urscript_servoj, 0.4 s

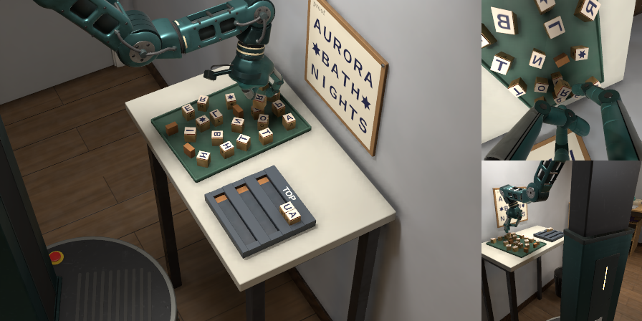R joints -19 28 66 -17 -110 -47, 507 150 81, 13 26 -96, 43 85 29, 40, tips 0 30 106, 24 14 152, -24 14 152. Torso joints 791. Base. Camera 391 -1190 1357, 4 67 -74, 100 -8 -2
servoj([-0.3372, 0.4820, 1.1567, -0.2915, -1.9205, -0.8261])
rq_move(186)
set_thumb([0.000, 0.030, 0.106])
set_index([0.024, 0.014, 0.152])
set_middle([-0.024, 0.014, 0.152])
set_torso([0.791])
set_base([0.000, 0.000, 0.0000])

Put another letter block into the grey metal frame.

servoj([-0.3349, 0.4875, 1.0926, -0.2862, -1.8628, -0.8118])
set_middle([-0.023, 0.013, 0.152])
set_base([0.000, 0.000, 0.0005])
